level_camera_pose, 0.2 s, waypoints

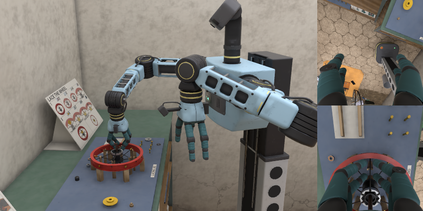R -178 588 1324, 1 98 19, 100 0 -9, 11, tips 19 -14 131, 19 13 131, -19 14 131, -19 -14 131. L 82 390 862, 0 100 0, -24 0 97, 112, tips 19 66 131, 19 -66 131, -19 -66 131, -19 66 131. Base. Camera 683, -1 30 95, 100 2 0
R456647581501598519600500491011t500500500i500500500m500500500r500500500 L521598466500600500476500597112t500500500i500500500m500500500r500500500 B500500500

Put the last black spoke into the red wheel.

R455644581501598519600500491011i500501500
